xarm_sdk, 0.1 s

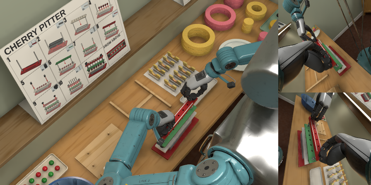R 335 -188 180, 0 0 -100, 65 76 0, 20, tips 10 29 123, 24 62 125, 7 66 125. L 328 15 180, 0 0 -100, 5 100 0, 20, tips 20 -28 124, 24 -65 125, 5 -62 125. Base. Camera -44 588 1383, 38 -44 -82, -76 -65 0
right.set_servo_cartesian([335.1, -187.6, 179.7, 179.9, -0.2, 139.3])
right.set_gripper_position(180)
right.move_thumb(9.8, 28.7, 123.4)
right.move_index(24.4, 62.3, 125.1)
right.move_middle(6.8, 65.8, 124.9)
left.set_servo_cartesian([327.5, 14.8, 180.2, -180.0, 0.0, 177.1])
left.set_gripper_position(178)
left.move_thumb(19.6, -28.2, 123.9)
left.move_index(23.7, -64.9, 125.2)
left.move_middle(5.2, -61.6, 124.6)
base.move(0.0, 0.0, 0.0)

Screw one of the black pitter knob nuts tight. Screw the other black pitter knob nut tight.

right.set_servo_cartesian([336.4, -189.1, 179.6, 180.0, 0.0, 138.5])
right.set_gripper_position(45)
right.move_thumb(25.8, 55.8, 112.9)
right.move_index(21.3, 49.1, 120.9)
right.move_middle(5.7, 51.8, 119.7)
left.set_servo_cartesian([325.5, 14.2, 180.2, -180.0, -0.1, 176.3])
left.set_gripper_position(42)
left.move_thumb(9.2, -54.3, 113.9)
left.move_index(21.3, -50.6, 120.3)
left.move_middle(5.8, -51.4, 119.7)
